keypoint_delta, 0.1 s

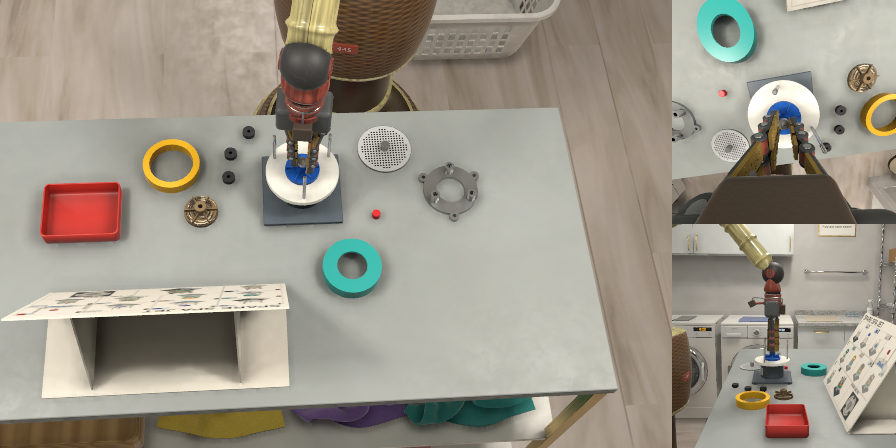R 11 1394 847, 0 100 0, -100 0 6, 15. Base. Camera 1522, 5 89 46, 100 -5 0

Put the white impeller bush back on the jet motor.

R500500500515500500487500501 B500500500
